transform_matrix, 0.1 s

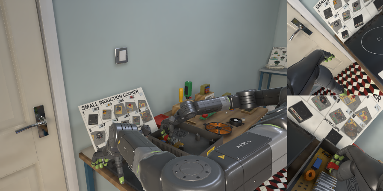R 611 26 39, 7 1 -100, 99 7 7, 12, tips 15 33 124, 24 60 125, 6 60 124, -10 43 56, -22 41 51. L 452 470 134, 1 0 -100, -100 -1 -1, 96, tips 15 12 123, 21 -106 124, 4 -106 125, -13 -107 122, -28 -104 102. Base. Camera -103 781 627, 73 -61 -32, -64 -76 -2
right matrix: -0.073 0.995 0.072 0.611 0.997 0.073 0.005 0.026 0.000 0.072 -0.997 0.039; gripper: 0.012; thumb: 0.015 0.033 0.124; index: 0.024 0.060 0.125; middle: 0.006 0.060 0.124; ring: -0.010 0.043 0.056; little: -0.022 0.041 0.051
left matrix: 0.008 -1.000 0.006 0.452 -1.000 -0.008 0.000 0.470 0.000 -0.006 -1.000 0.134; gripper: 0.096; thumb: 0.015 0.012 0.123; index: 0.021 -0.106 0.124; middle: 0.004 -0.106 0.125; ring: -0.013 -0.107 0.122; little: -0.028 -0.104 0.102
base: 0.000 0.000 0.000

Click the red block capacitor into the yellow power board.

right matrix: -0.072 0.995 0.065 0.611 0.997 0.072 0.002 0.026 -0.003 0.065 -0.998 0.039; gripper: 0.000; thumb: 0.019 0.059 0.114; index: 0.021 0.047 0.120; middle: 0.006 0.048 0.119; ring: -0.010 0.042 0.056; little: -0.021 0.041 0.051
left matrix: 0.008 -1.000 0.005 0.453 -1.000 -0.008 -0.001 0.471 0.001 -0.005 -1.000 0.133
